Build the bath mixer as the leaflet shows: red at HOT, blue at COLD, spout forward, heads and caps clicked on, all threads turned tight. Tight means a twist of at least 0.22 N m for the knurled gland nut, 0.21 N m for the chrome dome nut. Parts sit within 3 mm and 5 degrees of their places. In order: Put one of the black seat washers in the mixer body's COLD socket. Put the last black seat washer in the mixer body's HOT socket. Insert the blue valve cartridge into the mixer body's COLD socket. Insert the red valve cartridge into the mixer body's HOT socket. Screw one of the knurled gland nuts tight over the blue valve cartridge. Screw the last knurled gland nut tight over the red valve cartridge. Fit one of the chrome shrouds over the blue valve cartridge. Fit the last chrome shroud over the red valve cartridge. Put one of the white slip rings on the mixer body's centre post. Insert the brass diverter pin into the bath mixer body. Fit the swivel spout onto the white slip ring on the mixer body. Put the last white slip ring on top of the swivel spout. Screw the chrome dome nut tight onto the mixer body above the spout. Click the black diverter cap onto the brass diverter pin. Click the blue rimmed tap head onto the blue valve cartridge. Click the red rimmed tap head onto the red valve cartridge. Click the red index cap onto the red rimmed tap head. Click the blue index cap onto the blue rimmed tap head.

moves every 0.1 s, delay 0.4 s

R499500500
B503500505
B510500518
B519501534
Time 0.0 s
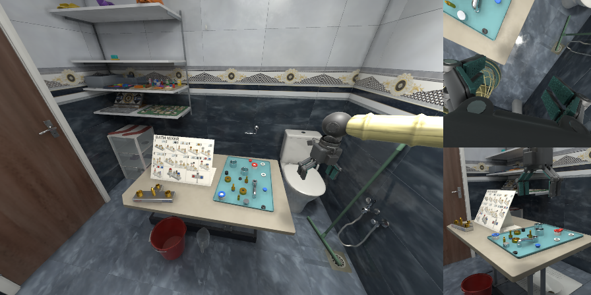C531 R598606368500600499600500501112e666525272

R498501504 B527501549
R497501504 B532502558
B535502565
B536502565
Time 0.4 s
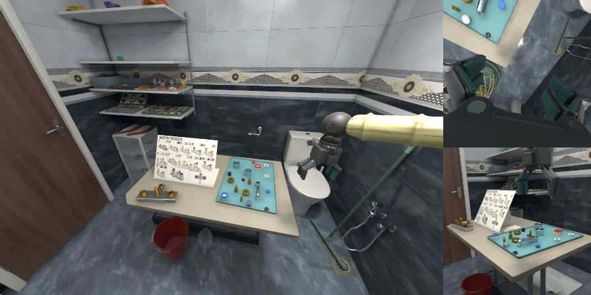C531 R598606368500600500600500501112e666526269

R498499500 B534502560
B529502552
B522501538
R500498497 B512500520
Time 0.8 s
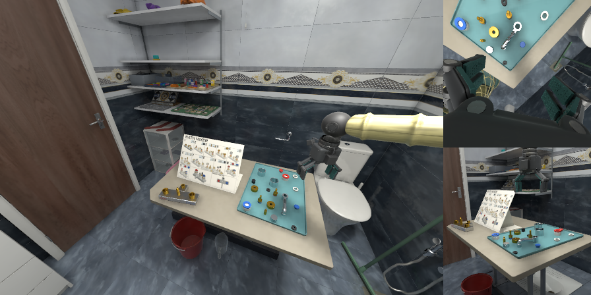C531 R598606368500600499600500501112e667525266

R502498496
R502498495
hold
hold
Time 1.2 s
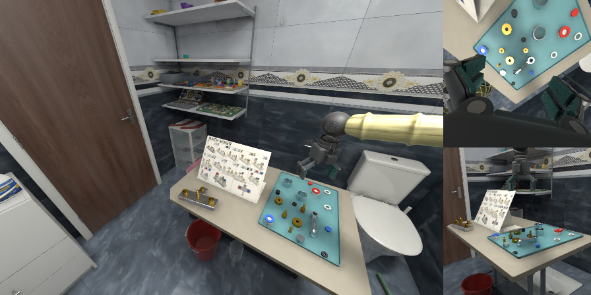C531 R598607368501600499600499501112e666525269

R501514507500498500460
R504528512500494500460
R505543518500488500460e498512521
R506554522501483500460e498518526
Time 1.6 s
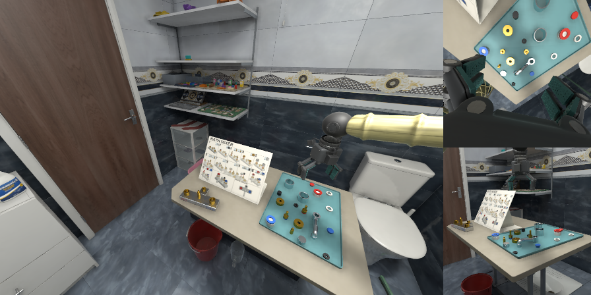C531 R598606368500600499600500501112e666525271

R506560521501480500467e497519527
R505560518501479500500e496520527
R503554513501484500500e496519524
R502547509501490500500e496515519
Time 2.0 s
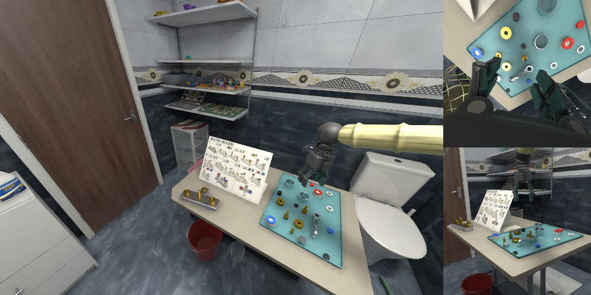C531 R600621374500600499599500514065e665528277

R501533504e498511512
R500519501
R499509500
R499505499
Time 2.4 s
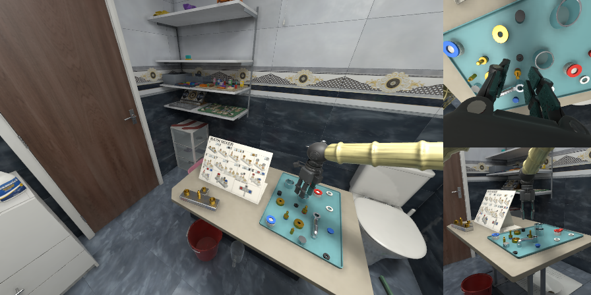C531 R602645381500600499592500539039e663536289

hold
hold
R499499500
hold
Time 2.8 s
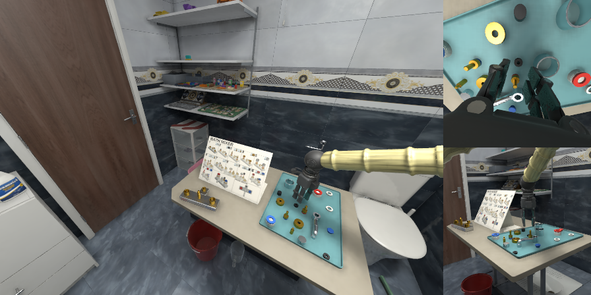C531 R603654382500600500591500541039e662539294

hold
hold
R499511503
R498523506
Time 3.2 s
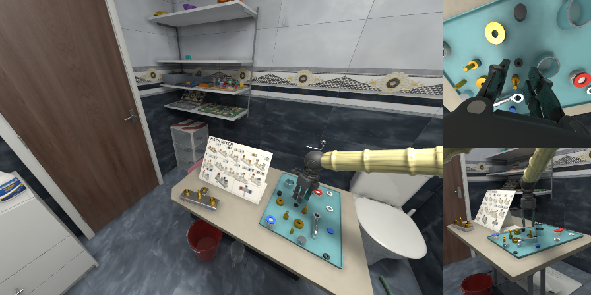C531 R603654381500600500591500541039e662539294

R499531504e495511515
R500531502e497513512
R500523500501499500500
R499514499
hold
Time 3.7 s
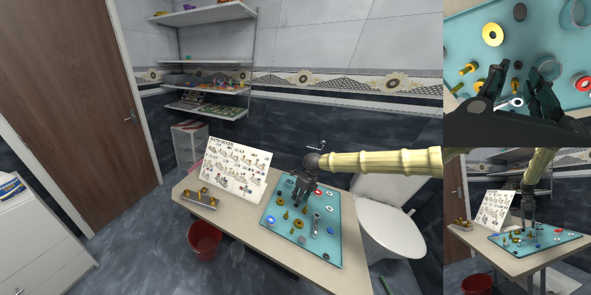C531 R602659383500600500591500541039e660540297

R499501499
hold
R500500500
R500499500500500500472
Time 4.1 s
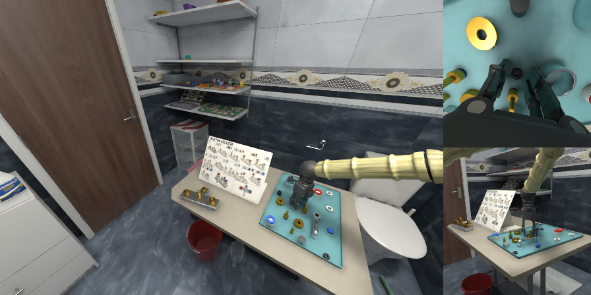C531 R602669383500600500591500541039e659544301

R500499500
hold
hold
R500497500
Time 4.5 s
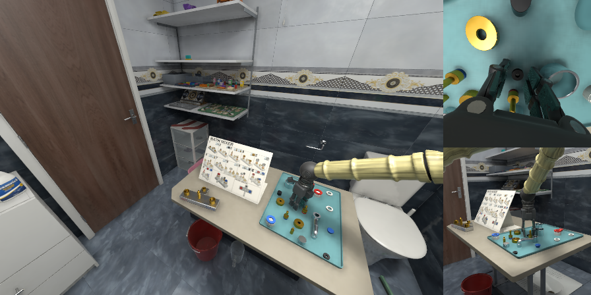C531 R602670383500600500591500541039e659544301

R500485500
R498470500e504490489
R493454499e504485485
R486447499499501500500e500481488
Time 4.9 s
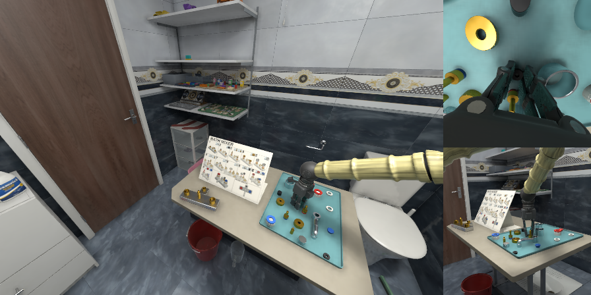C531 R603669383500600500591500541020e659544301

R468455500499505500500e489477502
R450469500499508500500e477474518
R439482500499511499500e469475528
R436490499500513500500e465478532
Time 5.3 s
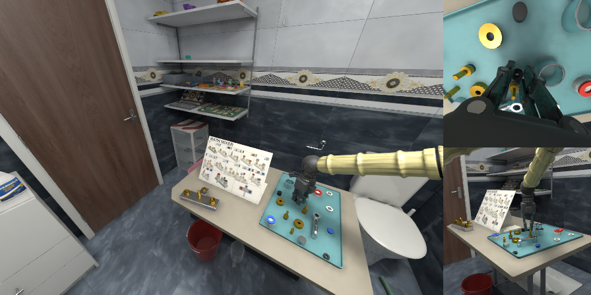C531 R601658383500600501591500541020e660540296

R436495499500515501500e463481533
R437497500500516501500e460483533
R435499500500516501500e456484533
R435499500500516501500e453485532
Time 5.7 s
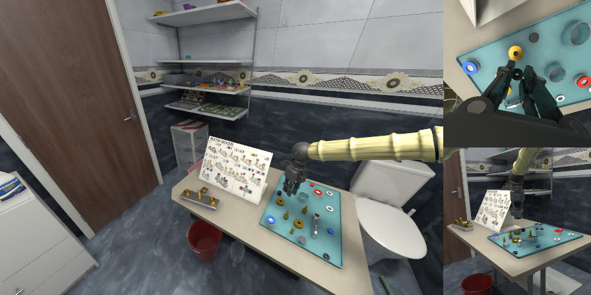C531 R583643383501600500595499531020e652530302

R435498500500516501500e452486530
R435498500500516501500e450488529
R435499501500516501500e448489527
R436499501500515501500e446491524
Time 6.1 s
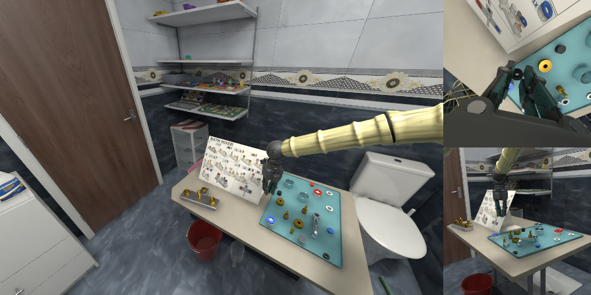C531 R555642383501600500600499508020e633521317

R435498502501514501500e446493522
R435499501501512501500e445496520
R437504502500509501500e446501520
R441511502500506501500e449507519
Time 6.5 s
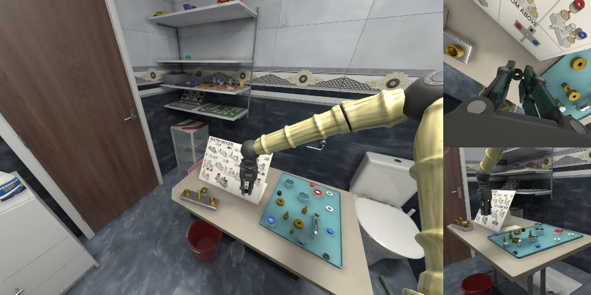C531 R528641383501600499599499484020e611516330

R457523502e459513518
R476532501e473518516
R491528501e486516511
R499519500e494510506
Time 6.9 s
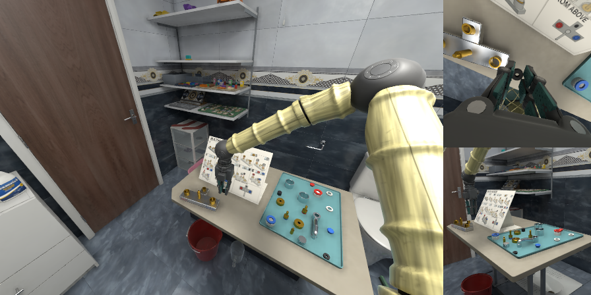C531 R500641383501600500594499466020e586514339

R501510500e498505503
R500505500e499503502
R500503500
hold
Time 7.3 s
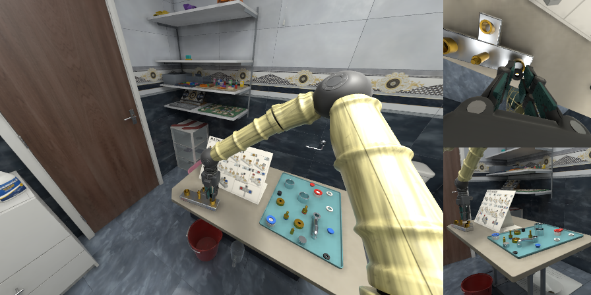C531 R487652384500600500593500464020e573520345

hold
hold
hold
hold
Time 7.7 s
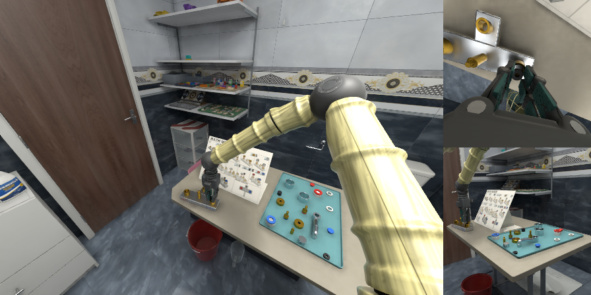C531 R487656384500600500593500464020e572522346

hold
R500500501
R501500502
R501502502
R500503501
R499504500
R500504500
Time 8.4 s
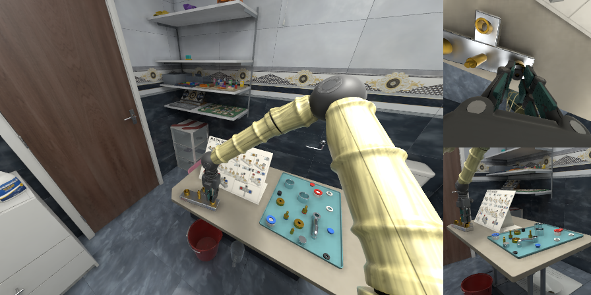C531 R487656384500600500593500464020e572522346

R500504500
R500504500
R500504500
R500504500
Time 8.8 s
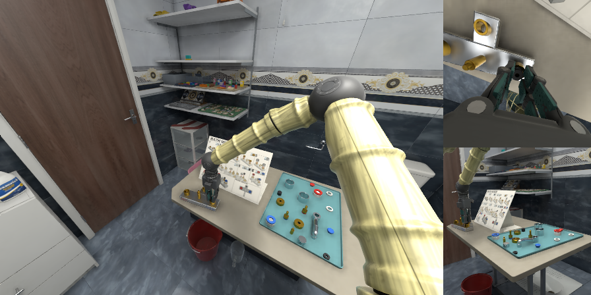C531 R487657385500600500593500464020e572522347

R500503500
hold
hold
R500500500
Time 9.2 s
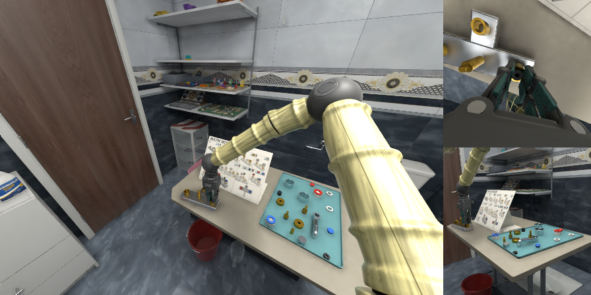C531 R487659385500600500593500464020e571523347

hold
hold
hold
R500500500500500500519
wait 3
R499495500
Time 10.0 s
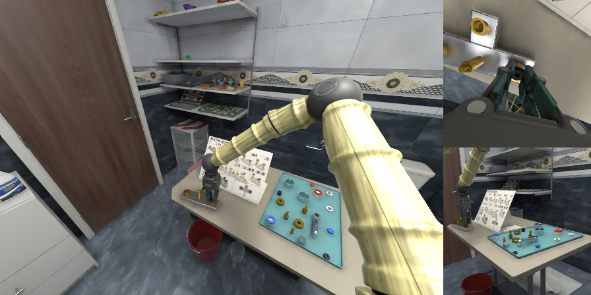C531 R488659385500600500593500464020e571523347

R500484500
R505472497e512484490
R518464491e525478483
R533466484e536475478
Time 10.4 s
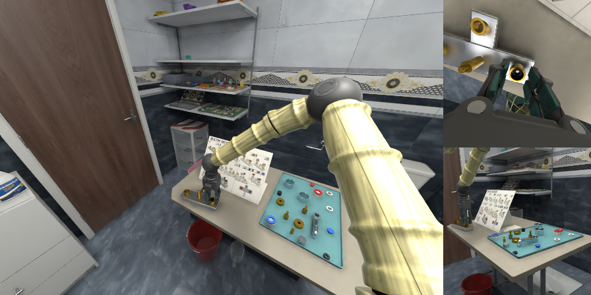C531 R488659385500600500593500464039e571523347

R546478478500502500500e543478475
R553489474500503500500e545484475
R554497473499503499500e545488475
R555500473499503499500e544490474
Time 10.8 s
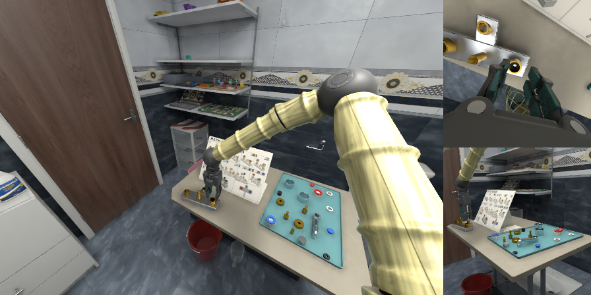C531 R491648383500600500593500464039e577516343

R556502473499503499500e545492472
R556502472499504500500e545493470
R556502472500505500500e545495467
R555502473500504499500e544498466
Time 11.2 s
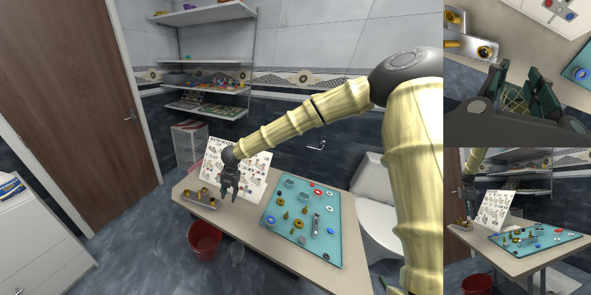C531 R512642373500600500592501461039e596508332

R555502473499504499500e545500463
R556502473499504499500e545502460
R556502473500504499500e545505456
R556502473500504499500e544507453
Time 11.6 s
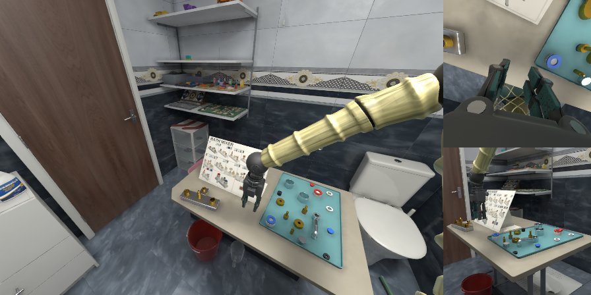C531 R536643361499600501590501456039e616505318

R556502473499504498500e544510450
R556503473499504498500e542513447
R555504473500503499500e539515443
R553505473500502499500e535516442
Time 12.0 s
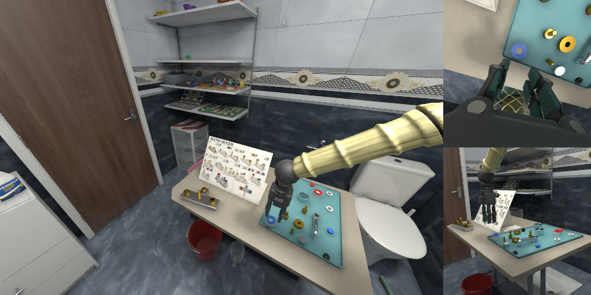C531 R563644348499600501587501450039e642507295

R552507474e521505449
R550510476499501498500e503486462
R543514480e488473482
R533517484e480471500
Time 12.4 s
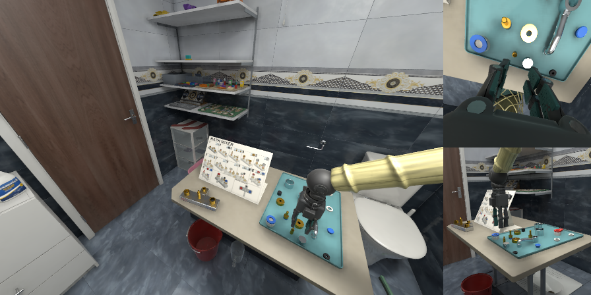C531 R584645337499600501584501447039e656513276

R520515491e482478511
R509512497e487487515
R503508499e488490515
R501504500e489491513
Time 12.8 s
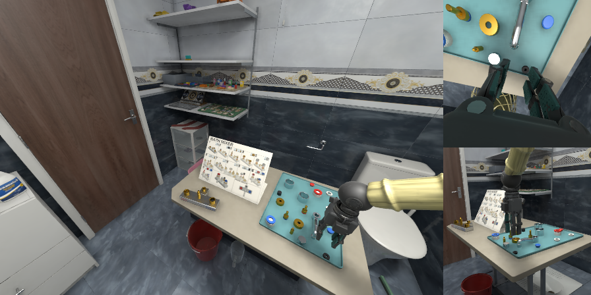C531 R604649327499600500584501445039e661510259

R499501500e493494507
Re497498503
hold
hold
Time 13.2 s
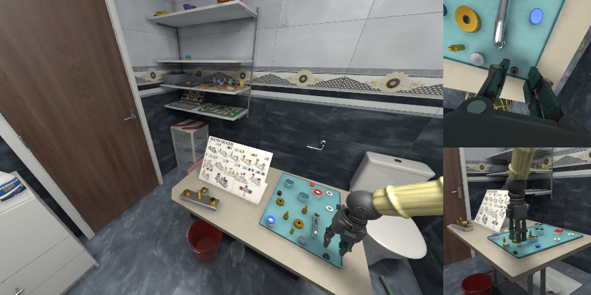C531 R609655325500600500584500445039e654503264

R498511500e492497518
R497522499e483496535
R497528500e488504536
R498526500e498512527
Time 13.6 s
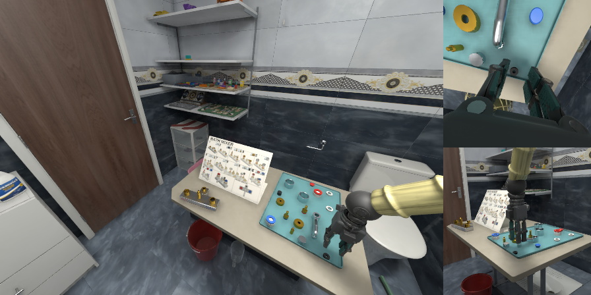C531 R609655325500600500584500445039e653502265

R500519499
R500512499
hold
hold
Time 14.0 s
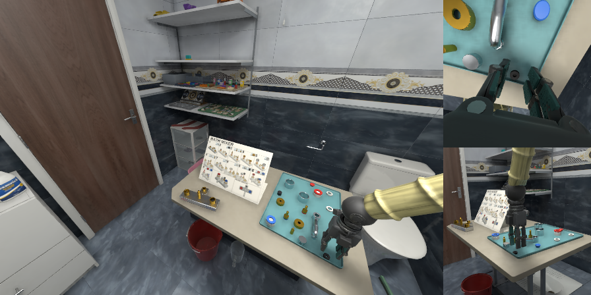C531 R609663324500600499584499445039e649502276

hold
R500500500
R499500500500500500474
R499500500
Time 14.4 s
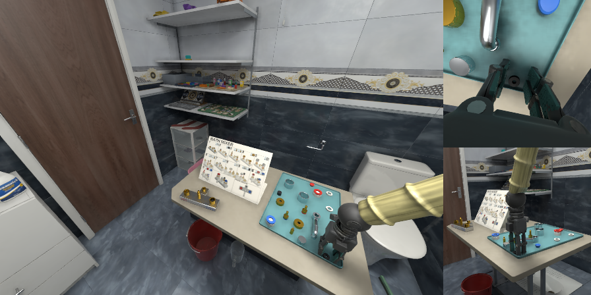C531 R609670324500600500584500445039e649506282

hold
R500500501
R500497501
R499484500
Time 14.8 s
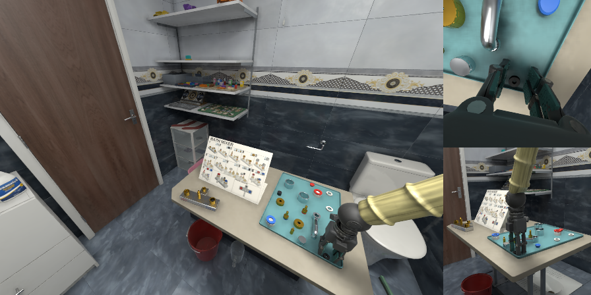C531 R609670324500600500584500445033e649506282

R498468500e495479474
R493452502e494473463
R486446506e491473464
R469456515e485478489
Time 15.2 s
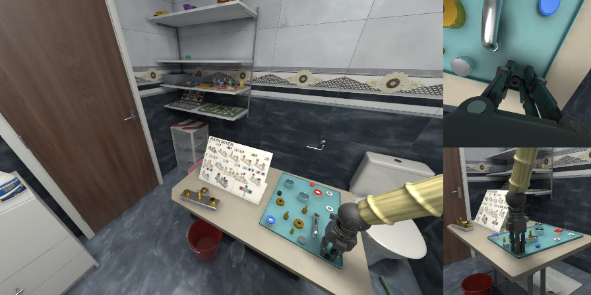C531 R609669324500600500584500445022e648504280

R452471524e478486518
R443485529500499500500e472491538
R440492530500498501500e469495546
R440496529500497501500e466498549
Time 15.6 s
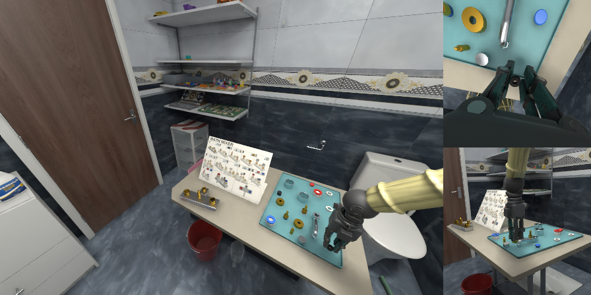C531 R606651326500600500584500445022e646495269

R439499529500497501500e464500549
R439500530500497502500e461501546
R439500530500497502500e460503543
R439499529501496501500e461505540
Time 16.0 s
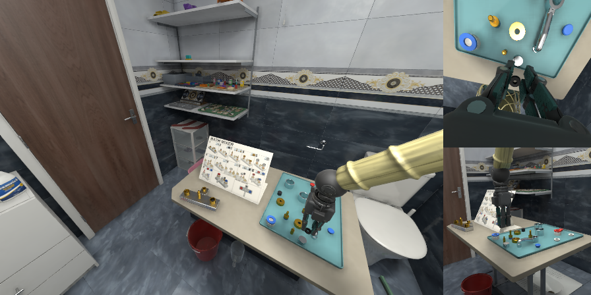C531 R581642339501600500585499447022e629489287

R439499529501496501500e460507538
R440500529500497501500e460508535
R439500530500497501500e460511534
R439500530501496501500e461512532
